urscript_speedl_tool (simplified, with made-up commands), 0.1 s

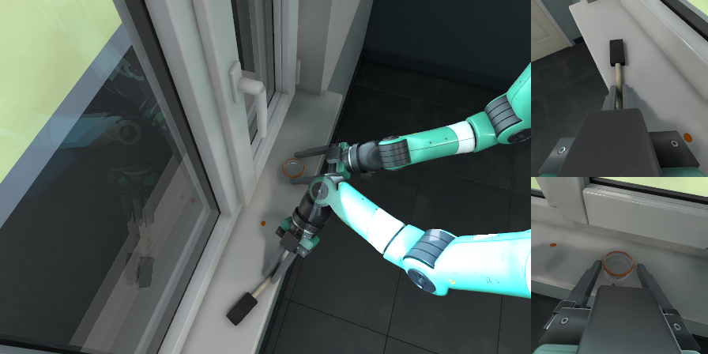R 46 865 489, -84 51 16, 18 -1 98, 67. L -21 871 219, -48 71 -52, -73 0 68, 10. Base. Camera 1866, -4 88 47, 100 4 0

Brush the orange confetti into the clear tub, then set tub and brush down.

right: speedl(in_tool([0.001, -0.002, 0.006, 0.00, 0.00, 0.00]), a=5)
right: rq_move(41)
left: speedl(in_tool([0.000, 0.000, 0.000, 0.00, 0.00, 0.00]), a=5)
left: rq_move(255)
set_base([0.000, 0.000, 0.00])
